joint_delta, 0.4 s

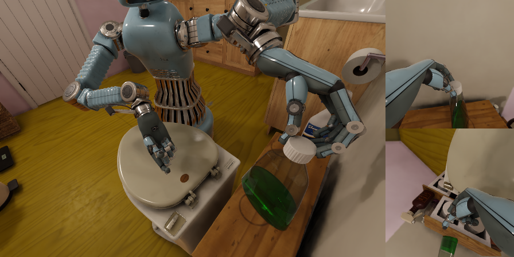R joints 90 28 -59 106 -156 62 48, 675 213 160, 67 69 27, 19 20 -96, 16, tips 17 61 127, 16 117 128, 6 70 81, -9 63 71, -21 61 63. L joints -37 111 78 101 50 -74 117, 701 499 335, 55 -15 -82, -34 -94 -5, 31, tips 17 -66 127, 25 -116 128, 7 -111 128, -11 -106 122, -27 -109 106. Torso joints 28. Camera 927 393 550, -69 -24 -68, -26 96 -7

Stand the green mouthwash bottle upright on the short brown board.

R500500500498500498499499t499500500i500500500m500499501r500500500l501499499 L488507480501484521531485t503483497i498520495m500507499r500500500l500500500
